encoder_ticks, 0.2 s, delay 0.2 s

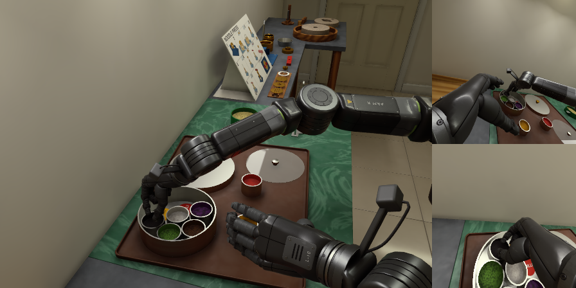R joints 104 3 -111 40 74 -62 93, 755 -76 72, 20 23 -95, 75 -66 0, 5, tips 15 32 125, 15 60 126, 7 44 74, -10 40 66, -21 39 59. L joints 51 36 -10 120 68 -71 61, 501 122 260, 13 -86 -50, -97 0 -24, 96, tips 15 12 123, 21 -106 124, 4 -106 125, -13 -107 122, -28 -104 102. Torso joints 224. Camera 565 547 676, 4 -84 -54, -100 -5 -1
3226,2078,788,2501,2889,1347,3110,5,15,32,125,15,60,126,7,44,74,-10,40,66,-21,39,59,2632,2458,1934,3417,2822,1245,2742,96,15,12,123,21,-106,124,4,-106,125,-13,-107,122,-28,-104,102,224

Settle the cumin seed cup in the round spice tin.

3255,2139,795,2616,2868,1392,2988,5,15,32,125,15,61,126,7,44,74,-10,40,66,-21,39,59,2632,2457,1934,3417,2822,1245,2742,96,15,12,123,21,-106,124,4,-106,125,-13,-107,122,-28,-104,102,224
